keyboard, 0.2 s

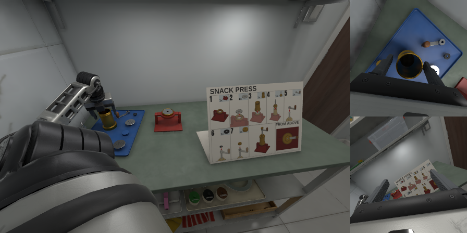R 361 14 54, 5 7 100, 95 31 -7, 110. L -356 368 525, -14 94 30, 90 0 43, 80. Base. Head 50 36. Camera 1232, 0 59 81, 100 0 0

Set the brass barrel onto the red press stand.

L> f2
